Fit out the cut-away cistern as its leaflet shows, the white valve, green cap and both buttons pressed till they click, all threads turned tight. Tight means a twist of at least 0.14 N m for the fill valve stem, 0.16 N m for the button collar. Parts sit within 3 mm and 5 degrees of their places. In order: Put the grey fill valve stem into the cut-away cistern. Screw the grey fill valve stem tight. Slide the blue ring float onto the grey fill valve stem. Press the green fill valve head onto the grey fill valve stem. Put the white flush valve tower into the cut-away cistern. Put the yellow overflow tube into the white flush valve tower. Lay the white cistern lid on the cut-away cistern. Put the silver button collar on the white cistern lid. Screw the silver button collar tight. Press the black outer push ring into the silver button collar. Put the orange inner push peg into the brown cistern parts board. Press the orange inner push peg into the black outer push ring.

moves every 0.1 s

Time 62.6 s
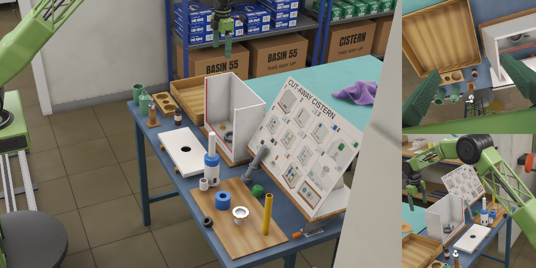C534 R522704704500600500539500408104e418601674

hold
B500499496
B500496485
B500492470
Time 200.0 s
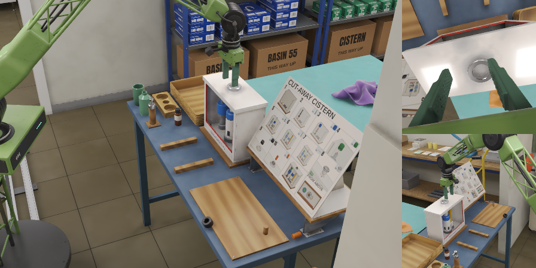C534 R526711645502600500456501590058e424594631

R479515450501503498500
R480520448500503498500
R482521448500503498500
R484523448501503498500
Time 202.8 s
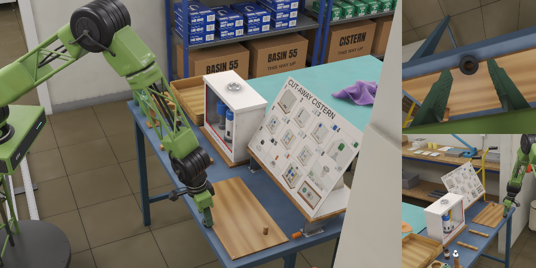C534 R506777536519598508461500592058e435620557

R503514501
R501508501
hold
hold
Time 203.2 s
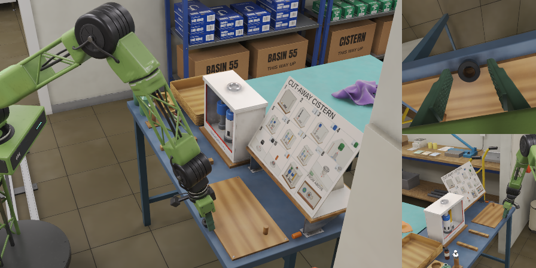C534 R507781536519598509459500591058e437623556

R500500501500500500460
R500500501500500500460
R500500500500500500460
R500500499500500500460
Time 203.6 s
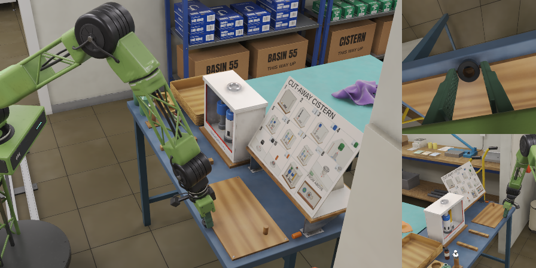C534 R507781536519598509459500591032e437623556

R500500500500500500462
hold
hold
hold
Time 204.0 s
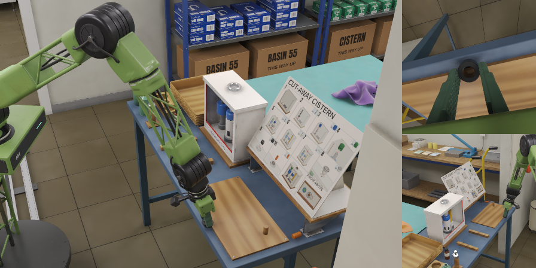C534 R507781536519598509459500591032e437623556

R500487501
R499473504499498500500
R498462515497490499500
R499459527496481498500
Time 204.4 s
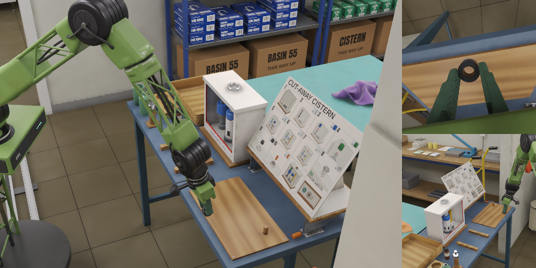C534 R507769541520598508450503586032e433615561

R500458537494473498500
R500460543493468497500
R501464547493466497500
R501465549492466498500
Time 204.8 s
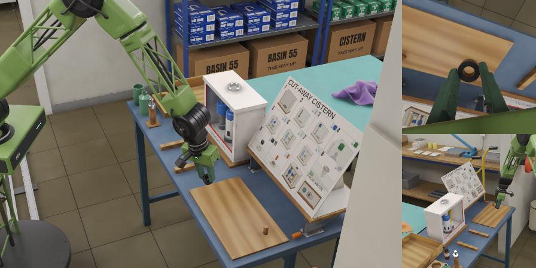C534 R507752560520598507415514552032e426602576

R502467550492466498500
R503468551493466498500
R505469551493466498500
R507470552492466497500
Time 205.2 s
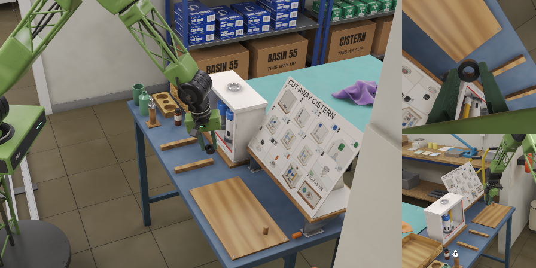C534 R510738583520598505402520500032e420592592

R507470552492466498500
R507470551493466498500
R509472551493466498500
R511472552492466498500
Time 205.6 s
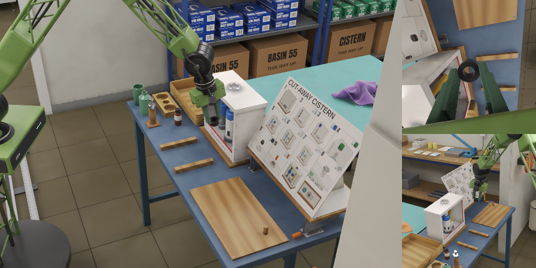C534 R514724605521598504417520448032e415586607

R512473553492466499500
R513474552493466499500
R515474552493466498500
R517476552492466498500
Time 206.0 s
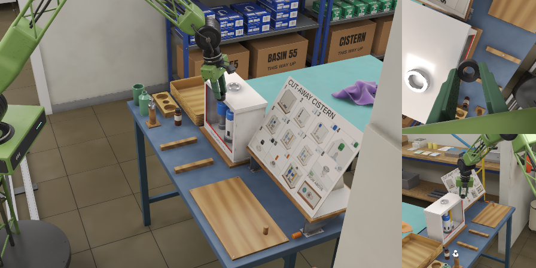C534 R520713628521598503455512411032e413584620

R519479553492466499500
R522483552492467499500
R522494546494472499500
R520505538496480499500
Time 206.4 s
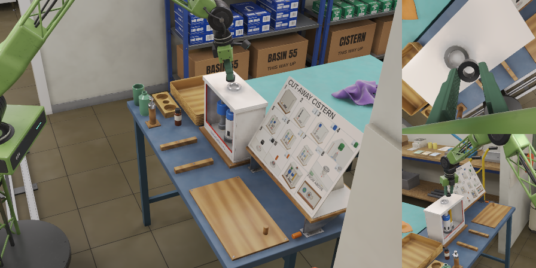C534 R530708650520598501500501400032e417588632

R514514523498489499500
R506517511
R502511502
R501504500500500500500
